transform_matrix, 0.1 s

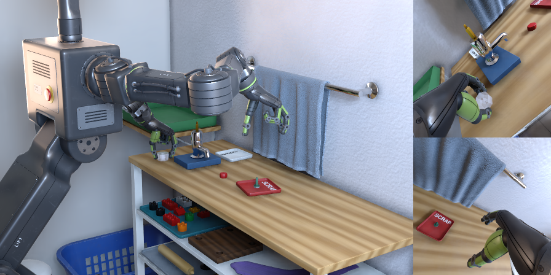R 420 -351 223, -1 1 -100, 94 -33 -1, 93, tips 15 -7 124, 24 101 125, 7 101 126, -10 40 66, -22 39 60. L 414 164 21, 0 1 -100, -97 23 0, 36, tips 16 -19 124, 24 -69 125, 7 -70 126, -9 -40 63, -20 -39 56. Base. Camera -692 -1605 681, 57 78 -28, 81 -59 0
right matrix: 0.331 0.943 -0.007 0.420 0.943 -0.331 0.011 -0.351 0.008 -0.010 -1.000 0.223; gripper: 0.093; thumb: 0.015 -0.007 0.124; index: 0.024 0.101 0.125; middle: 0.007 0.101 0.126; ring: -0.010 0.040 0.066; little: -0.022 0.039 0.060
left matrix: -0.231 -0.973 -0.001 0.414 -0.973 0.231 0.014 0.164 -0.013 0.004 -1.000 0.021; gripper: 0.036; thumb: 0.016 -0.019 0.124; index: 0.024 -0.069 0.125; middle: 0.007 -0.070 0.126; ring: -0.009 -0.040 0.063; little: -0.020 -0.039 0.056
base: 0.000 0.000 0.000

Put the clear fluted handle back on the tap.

right gripper: 0.092; ring: -0.010 0.040 0.065; little: -0.021 0.039 0.060
left matrix: -0.230 -0.973 0.000 0.415 -0.973 0.230 0.014 0.164 -0.013 0.003 -1.000 0.038; gripper: 0.021; thumb: 0.016 -0.032 0.122; index: 0.023 -0.065 0.124; middle: 0.007 -0.063 0.123; ring: -0.009 -0.040 0.061; little: -0.020 -0.039 0.054
